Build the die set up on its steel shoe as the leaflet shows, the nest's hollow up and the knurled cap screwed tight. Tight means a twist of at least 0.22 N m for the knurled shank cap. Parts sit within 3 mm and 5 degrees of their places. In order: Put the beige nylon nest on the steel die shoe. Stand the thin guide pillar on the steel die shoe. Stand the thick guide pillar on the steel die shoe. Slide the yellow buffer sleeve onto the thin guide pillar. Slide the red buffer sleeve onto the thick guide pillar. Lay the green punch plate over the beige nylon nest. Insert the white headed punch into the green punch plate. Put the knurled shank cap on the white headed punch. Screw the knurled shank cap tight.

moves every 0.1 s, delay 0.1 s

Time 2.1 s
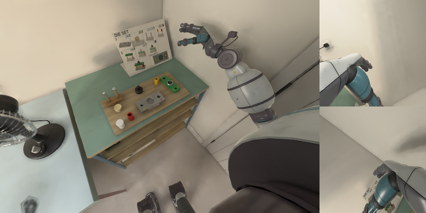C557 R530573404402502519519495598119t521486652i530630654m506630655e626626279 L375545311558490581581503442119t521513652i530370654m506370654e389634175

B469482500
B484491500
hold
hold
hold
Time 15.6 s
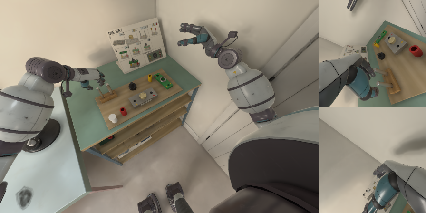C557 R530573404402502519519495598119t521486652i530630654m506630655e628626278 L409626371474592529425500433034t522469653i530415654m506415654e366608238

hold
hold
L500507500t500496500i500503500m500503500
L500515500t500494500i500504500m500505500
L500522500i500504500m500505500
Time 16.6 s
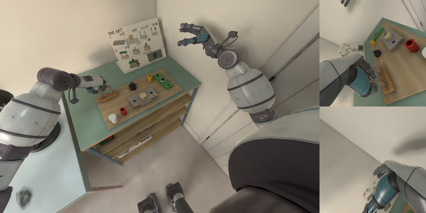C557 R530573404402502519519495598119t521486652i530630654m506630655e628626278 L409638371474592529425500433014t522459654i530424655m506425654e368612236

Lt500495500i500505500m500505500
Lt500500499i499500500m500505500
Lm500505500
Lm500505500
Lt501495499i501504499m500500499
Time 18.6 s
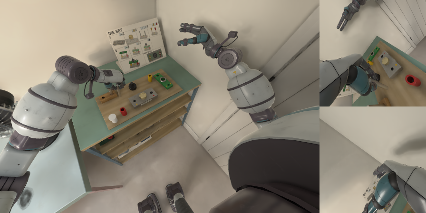C557 R530573404402502519519495598119t521486652i530630654m506630655e628626278 L447625366483593532413501451004t521454653i530426655m506433654e376613249

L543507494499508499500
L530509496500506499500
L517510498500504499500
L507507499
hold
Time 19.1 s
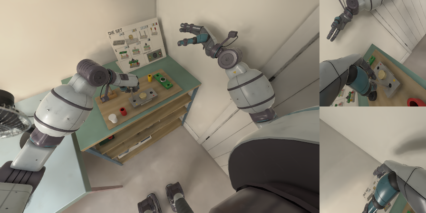C557 R530573404402502519519495598119t521486652i530630654m506630655e628626278 L462630364487594532409502459004t521454653i530426655m506433654e382616253

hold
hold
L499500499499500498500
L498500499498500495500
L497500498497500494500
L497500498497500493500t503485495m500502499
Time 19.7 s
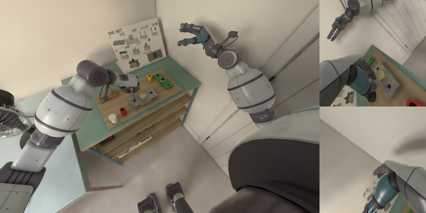C557 R530573404402502519519495598119t521486652i530630654m506630655e628626278 L461630363493595530409506459004t521454653i530426655m506433654e381617252

L498500499498500494500
L498501500498500496500
L499504500
L500507500
L500508499
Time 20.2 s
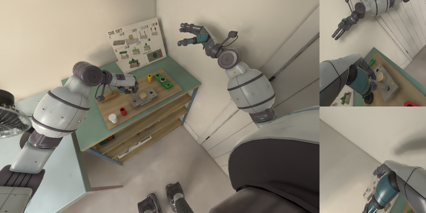C557 R530573404402502519519495598119t521486652i530630654m506630655e628626278 L461632363499596527409510459004t521454653i530426655m505433654e381618250

L500506499
L500506500
L500507500
L500508500
L500507500
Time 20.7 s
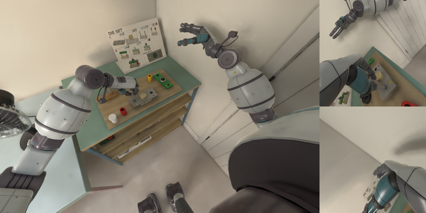C557 R530573404402502519519495598119t521486652i530630654m506630655e628626278 L461636363499596527409510459004t521454653i530426655m505433654e382619248

L500504500
hold
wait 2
Lt502493498i499507498m500501500
L500501500t500501500i500501500m500501500
Li500499500m500499500
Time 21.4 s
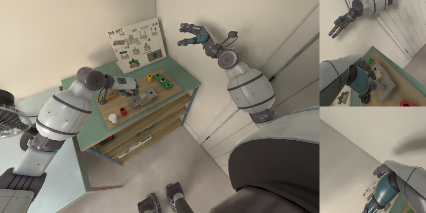C557 R530573404402502519519495598119t521486652i530630654m506630655e628626278 L461636363499596527409510459006t521456653i530426655m505433654e382620248

hold
Lt501500500i500499500m500498500
Lt500501500i500499500m500498500
Lt500505500i500495500m500494500
Lt500510500i500491499m500487500
Lt501508500i500494499
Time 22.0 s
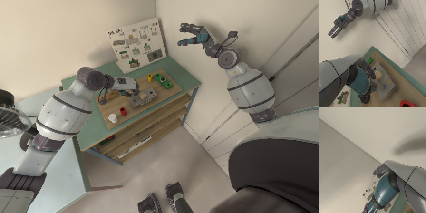C557 R530573404402502519519495598119t521486652i530630654m506630655e628626278 L461636363499596527409510459014t521459653i530421655m505428654e382620248

Li500498500
Li500501500
L500496500t500504500i500498500m501496500
L500491500t500506500i500495500m501494500
L500484500
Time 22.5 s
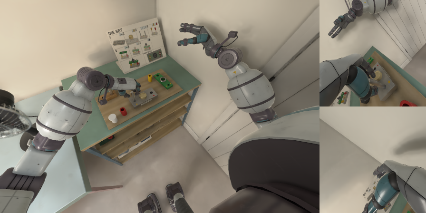C557 R530573404402502519519495598119t521486652i530630654m506630655e628626278 L461635363499596527409510459031t521467653i530416654m506416654e382619249

L499479500
L490477504500499501500
L478479509502498503500
L465485514503497504500
L458492516503497505500
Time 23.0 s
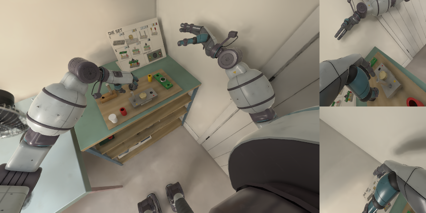C557 R530573404402502519519495598119t521486652i530630654m506630655e628626278 L452624366494595529410508457038t521471653i530412655m506412654e378613251

L454498518503497506500
L453501519503497506500
L456503518503497505500
L458504516504497505500
L467505512503498505500
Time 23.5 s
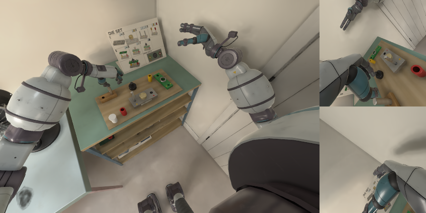C557 R530573404402502519519495598119t521486652i530630654m506630655e628626278 L430624375485593533412503453038t521471653i530412655m506412654e372608249

L478506508502498504500
L489505505
hold
L500500500
hold
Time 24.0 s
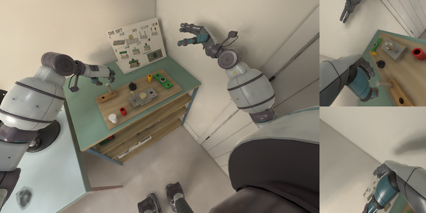C557 R530573404402502519519495598119t521486652i530630654m506630655e628626278 L422627379480591535413500451038t521471653i530412655m506412654e371607249

L500500500
L500505501t500497500i500504500m500503500
L500512501t500496500i500505500m500504500
L500519501i500505500m500504500
L499522501t500497500i500505500m500504500
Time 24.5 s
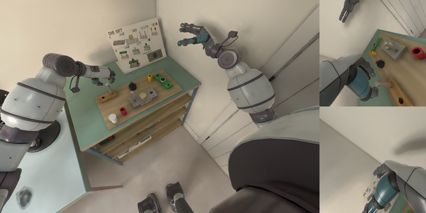C557 R530573404402502519519495598119t521486652i530630654m506630655e628626278 L421631379480591535413500451031t522468653i530417655m506416654e372609248

L499520500t500497500i500505500m500504500
L500515499i500505500m500504500
L501508500t500497500i500505500m500504500
L500503500t500497500i500505500m500504500
Lt500497500i500505500m500504500
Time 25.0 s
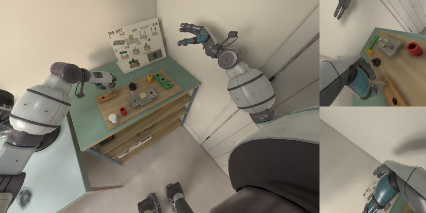C557 R530573404402502519519495598119t521486652i530630654m506630655e628626278 L421638379480591535413500451020t522464653i530425655m506422654e373611246

Lt500497501i500506500m500504501
Lt500501500i500500499m500504500
Li500499499m500505500
Lm500505500
Lm500505500
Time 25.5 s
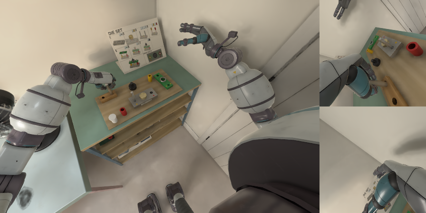C557 R530573404402502519519495598119t521486652i530630654m506630655e628626278 L421638379480591535413500451016t522464653i530426654m506429655e373611246

Li500499500m500505500
Lt500498500m500501499
Lt500491499i499505499m500501499
Lt501488497i499507498m500502498
Lt500491498
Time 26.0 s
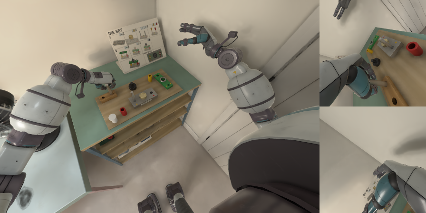C557 R530573404402502519519495598119t521486652i530630654m506630655e628626278 L421638379480591535413500451012t522461653i530425654m506432654e373611246

L500497500t501491497i500508497m500503498
L500492500t501489497i500509497m500504499
L500485500t501487497i500510497m500504499
L501480500t501485496i500511497
L512477500500502500500t501483495i499513496m500504498
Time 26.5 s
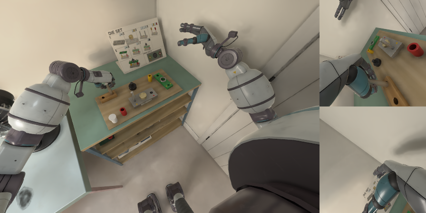C557 R530573404402502519519495598119t521486652i530630654m506630655e628626278 L421634379480591535413500451010t522460653i530426654m506434654e372609247

L527477501499505500500t502483494i499514495
L542481502499507499500
L550485502499508499500t502481494i500516494m501506497
L553489502499508499500
L553490502499508499500
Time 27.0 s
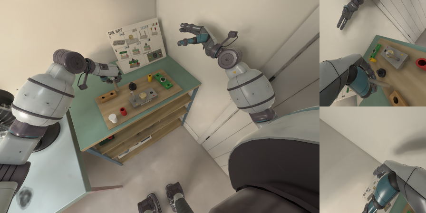C557 R530573404402502519519495598119t521486652i530630654m506630655e628626278 L440624380485592536408500461008t522459652i530426655m506435653e378608258

L554493502499509499500
L555496501499509499500
L555498502500508499500
L554501502499508499500
L551506502499508499500
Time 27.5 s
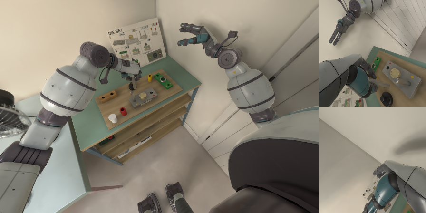C557 R530573404402502519519495598119t521486652i530630654m506630655e628626278 L469622381491592537403501475008t522459652i531426655m506435653e391610272

L547511502499508499500
L535516501500507499500
L520516500500504499500
L507511499500502499500
L501504499
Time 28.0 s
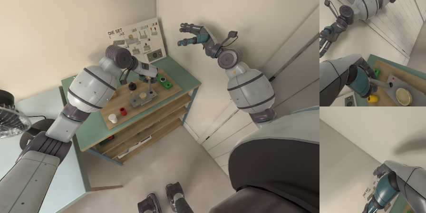C557 R530573404402502519519495598119t521486652i530630654m506630655e628626278 L488629381497593536401502486008t522459652i531426655m506435653e399613276

L500500500
hold
hold
L500501500500500499500
L499505500499500497500
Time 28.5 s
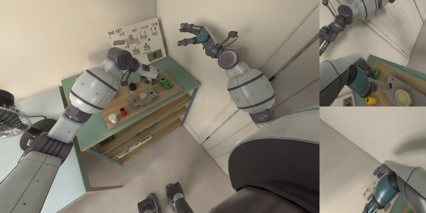C557 R530573404402502519519495598119t521486652i530630654m506630655e628626278 L488630381498593536401503486008t522459652i531426655m506435653e400613276

L499508500498500497500
L500508500499500498500i498517494m500505498
L500507500
L500506499
L500506499
